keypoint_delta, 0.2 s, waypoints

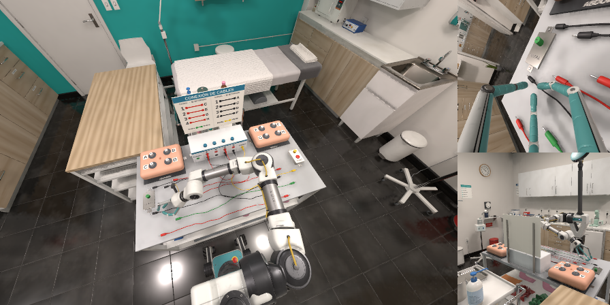R -385 924 206, -74 65 -17, 63 76 14, 22, tips 0 -22 199, 13 8 199, -13 8 200. Base. Camera 968, 0 84 55, 100 0 0

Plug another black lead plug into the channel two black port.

R495501498504505502498498500t500500500i498499500m502499500 B500500500
